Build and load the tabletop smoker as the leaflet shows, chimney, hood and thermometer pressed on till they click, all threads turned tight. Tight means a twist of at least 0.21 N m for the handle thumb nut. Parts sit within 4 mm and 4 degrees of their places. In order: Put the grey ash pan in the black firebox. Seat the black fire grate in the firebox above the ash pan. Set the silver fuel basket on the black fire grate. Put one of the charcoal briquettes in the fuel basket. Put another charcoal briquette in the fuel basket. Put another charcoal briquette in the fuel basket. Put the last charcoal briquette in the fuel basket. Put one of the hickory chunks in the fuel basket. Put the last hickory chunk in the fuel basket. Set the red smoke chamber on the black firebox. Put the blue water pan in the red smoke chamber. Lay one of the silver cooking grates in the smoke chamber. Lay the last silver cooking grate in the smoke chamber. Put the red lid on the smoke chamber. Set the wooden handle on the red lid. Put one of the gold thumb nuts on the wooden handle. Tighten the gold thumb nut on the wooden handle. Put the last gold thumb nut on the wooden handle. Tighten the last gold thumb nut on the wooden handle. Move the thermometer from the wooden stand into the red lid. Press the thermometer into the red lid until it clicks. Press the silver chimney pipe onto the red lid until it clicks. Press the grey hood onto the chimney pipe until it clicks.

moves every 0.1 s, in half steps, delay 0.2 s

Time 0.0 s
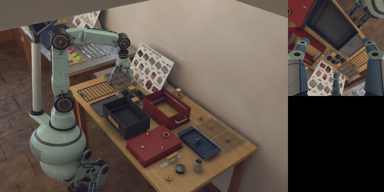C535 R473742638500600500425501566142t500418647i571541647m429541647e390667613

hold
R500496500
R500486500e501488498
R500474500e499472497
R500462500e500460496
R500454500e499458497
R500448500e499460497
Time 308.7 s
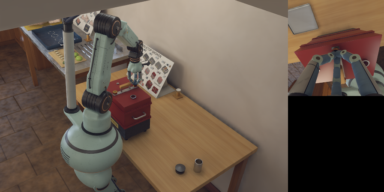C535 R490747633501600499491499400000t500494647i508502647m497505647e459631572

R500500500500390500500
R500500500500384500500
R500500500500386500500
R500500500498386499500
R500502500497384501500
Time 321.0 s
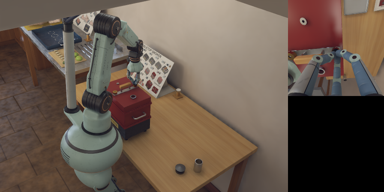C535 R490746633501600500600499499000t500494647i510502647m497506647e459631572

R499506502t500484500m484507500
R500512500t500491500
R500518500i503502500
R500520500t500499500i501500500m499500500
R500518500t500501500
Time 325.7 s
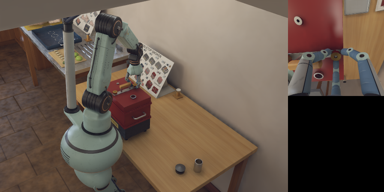C535 R490751634501600500600499500026t500479647i518511647m482511647e461632574

R500500500500502500500t500502499i498499499m502499499
R500500500500504500500t500511495i486492492m513493493
R500500500500506500500t500521489i476486483m523486484
R500500500500518500500t500526485i469482476m530482477
R500500500500530500500t500520490i476485484m523486485
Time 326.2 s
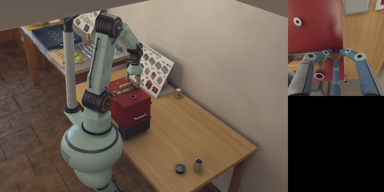C535 R490751634501600500600499497021t500481646i516509646m485510646e461632574

R500498500500538500500t500518491i479487487m520486487
R500498500500538500500t500520490i475486484m521484485
R501498503500538500500t500523488i472485481m524481482
R501498503500540500500t500525486i469484478m526480479
R499498502500540500500
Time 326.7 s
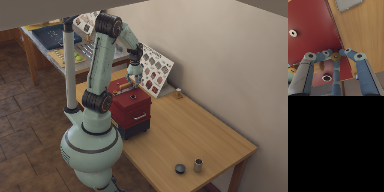C535 R490751633501600500594499465020t500482646i516508646m486511646e461632574

R500498500500540500500m525479480
R502498501500538500500i468485478m524478480
R501498503501536498500
R501498503501530498500i467487478m522477480
R501498503500520500500
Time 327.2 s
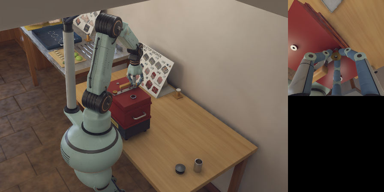C535 R490751633501600500576499435020t500482646i517507646m488512645e461632574

R502498501500516500500m521475480
R502498501500514500500
R500500500500500500500i466489478m521474480
hold
Rt501525486m520473480
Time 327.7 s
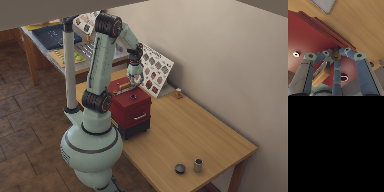C535 R490751633501600500570499428020t500482646i517507646m488512645e461632574

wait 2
Rt501523488i469487480m521476481
R500498500t500511495i485495493m509488493
Rt500499500i500501500m499500500
Rt500498500i502502500m498501500
Rt500496500i503503500m496502500
Rt500496500
Rm497501500
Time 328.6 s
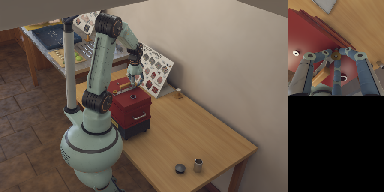C535 R490751633501600500570499428025t500479647i520508647m486514646e461632574

Rt500499500i501502500m496500500
R500490500i501502500m496499501
R500472500i500502500m496499501
R506450506500496500500t500499500i500502500m497499501
R518432517503486499500
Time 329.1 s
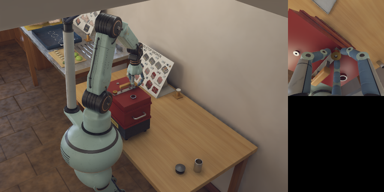C535 R490749633501600500569499428032t500476647i522511647m481514646e460631572

R538450534504474497500
R561506555506458494500
R578554571506448492500
R582570576507446490500
R583572574510444490500
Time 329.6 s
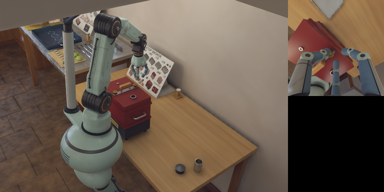C535 R500742643503600504585499447034t500475647i522512647m479513647e464634579

R582570571508444489500
R582570571508444486500
R583572574508444486500
R583572574508446486500
R583572574507444483500
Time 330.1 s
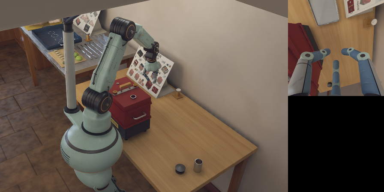C535 R522761663508599513600492496034t500475647i522512647m479513647e480649598

R583572574506444480500
R583572574506446480500
R583574574506446480500
R583572574504446480500
R581570573502446479500
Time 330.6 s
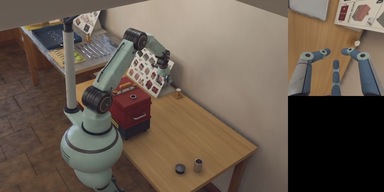C535 R544780684513597522587478544034t500475647i522512647m479513647e495673613

R579570574503448477500
R570564565504454480500
R556550548502464483500
R538534534502476488500
hold
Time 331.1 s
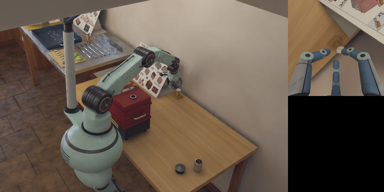C535 R565797702517594530553465577034t500475647i522512647m479513647e504706622

R504504505
hold
hold
hold
Rt500508500i507504500m493504500
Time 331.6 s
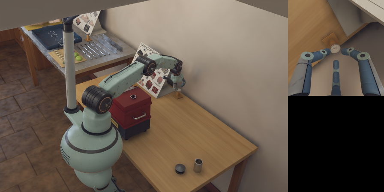C535 R568800705519593532546463580034t500475647i522512647m479513647e504711622

Rt500511499
Rt500518492i507504500m493504500
Rt500520489i508505500m492504500
Rt500519487i508505500m492504500
Rt500517486
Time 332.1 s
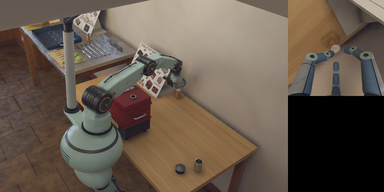C535 R568800705519593532546463580034t500494640i530517647m471517647e504711622

Rt500515487
Rt500512489
Rt500511486
Rt500511486
Rt500510487
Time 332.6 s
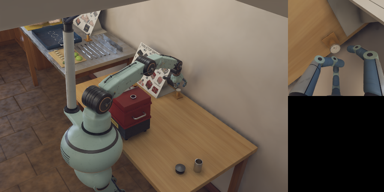C535 R568800705519593532546463580050t500517620i536521647m465520647e504711622

Rt500507489
R500504500
R501518498t500501497
R502536496t500499498
R502546496
